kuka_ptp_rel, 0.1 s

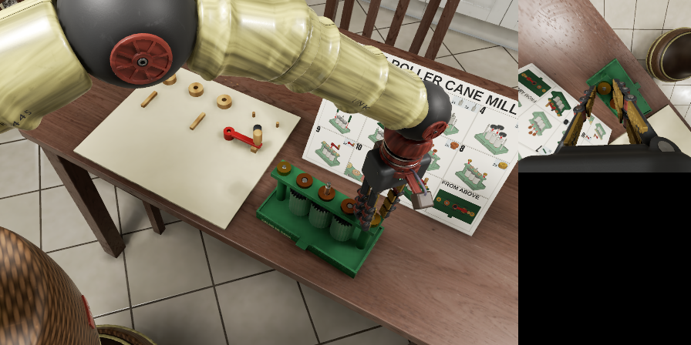R joints 7 41 24 63 0 51 -90, 748 -89 161, 0 0 -100, -99 12 0, 36. Torso joints 261. Camera 356 -373 898, 26 51 -82, 90 -44 1

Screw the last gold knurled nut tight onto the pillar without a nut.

PTP_REL {A1 -0.01, A2 0.11, A3 0.01, A4 -0.06, A5 0.00, A6 -0.05, A7 0.01}
